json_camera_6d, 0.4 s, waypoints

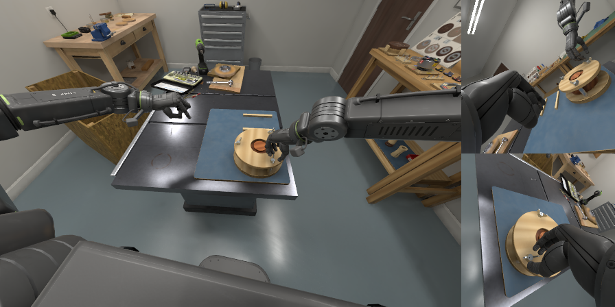R 143 7 491, 8 69 72, -62 -53 58, 22, tips 13 22 104, 18 57 105, 3 57 105, -11 57 102, -24 59 92. L -146 -128 530, 55 40 73, -80 52 32, 0, tips 17 -37 67, 15 -40 105, 5 -37 62, -8 -34 56, -19 -33 50. Base. Camera 516, 0 -63 -78
{"right": {"position": [0.143, 0.007, 0.491], "rotation": [-0.781, 0.492, -0.386, -0.619, -0.527, 0.582], "gripper": 0.022, "thumb": [0.013, 0.022, 0.104], "index": [0.018, 0.057, 0.105], "middle": [0.003, 0.057, 0.105], "ring": [-0.011, 0.057, 0.102], "little": [-0.024, 0.059, 0.092]}, "left": {"position": [-0.146, -0.128, 0.530], "rotation": [0.251, 0.754, -0.607, -0.795, 0.518, 0.315], "gripper": 0.000, "thumb": [0.017, -0.037, 0.067], "index": [0.015, -0.040, 0.105], "middle": [0.005, -0.037, 0.062], "ring": [-0.008, -0.034, 0.056], "little": [-0.019, -0.033, 0.050]}, "base": [0.000, 0.000, 0.000]}

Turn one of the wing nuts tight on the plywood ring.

{"right": {"position": [0.143, 0.011, 0.490], "rotation": [-0.151, 0.769, -0.622, -0.983, -0.048, 0.178], "gripper": 0.022, "thumb": [0.013, 0.023, 0.104], "index": [0.018, 0.057, 0.105], "middle": [0.003, 0.057, 0.105], "ring": [-0.011, 0.057, 0.102], "little": [-0.024, 0.058, 0.092]}, "left": {"position": [-0.146, -0.129, 0.530], "rotation": [0.254, 0.753, -0.607, -0.803, 0.514, 0.302], "gripper": 0.000, "thumb": [0.017, -0.037, 0.067], "index": [0.015, -0.040, 0.105], "middle": [0.005, -0.036, 0.062], "ring": [-0.008, -0.034, 0.056], "little": [-0.018, -0.033, 0.050]}, "base": [0.001, 0.000, 0.000]}
